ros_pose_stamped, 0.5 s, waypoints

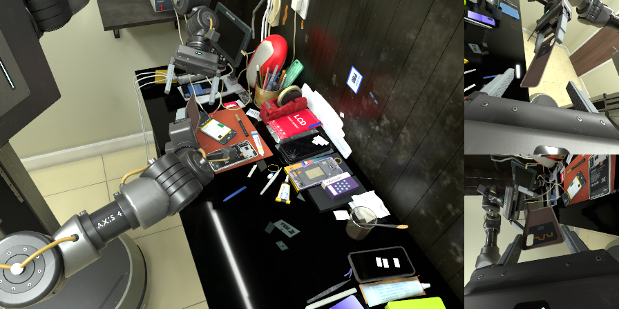R 430 246 273, -49 81 -34, 37 -16 -92, 76. L 374 360 273, 28 -86 -42, -85 -43 31, 106. Camera 763 -273 879, -25 61 -75, 91 42 4
right_pose: {position: {x: 0.4297, y: 0.2460, z: 0.2733}, orientation: {x: -0.757, y: -0.309, z: 0.089, w: 0.570}}
right_gripper: {position: 0.0756}
left_pose: {position: {x: 0.3738, y: 0.3605, z: 0.2734}, orientation: {x: 0.758, y: -0.369, z: 0.373, w: 0.387}}
left_gripper: {position: 0.1063}

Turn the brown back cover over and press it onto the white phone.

right_pose: {position: {x: 0.4256, y: 0.2537, z: 0.2766}, orientation: {x: -0.816, y: 0.109, z: 0.335, w: 0.458}}
right_gripper: {position: 0.0728}
left_pose: {position: {x: 0.3802, y: 0.3572, z: 0.2728}, orientation: {x: 0.734, y: -0.399, z: 0.391, w: 0.386}}
